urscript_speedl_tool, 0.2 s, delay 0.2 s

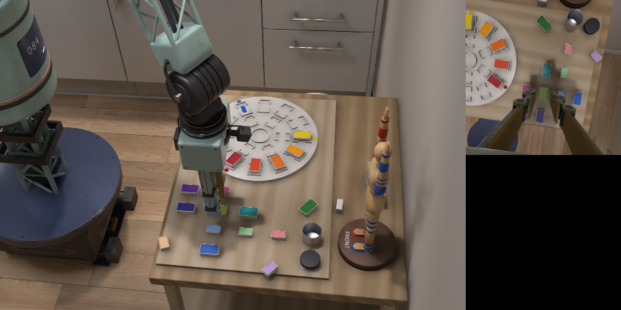R -106 1069 820, 0 100 1, -14 1 -99, 38. Camera 1129, -5 75 66, 100 6 0

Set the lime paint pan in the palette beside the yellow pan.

speedl(in_tool([0.000, 0.000, 0.000, 0.00, 0.00, 0.00]), a=5)
rq_move(200)
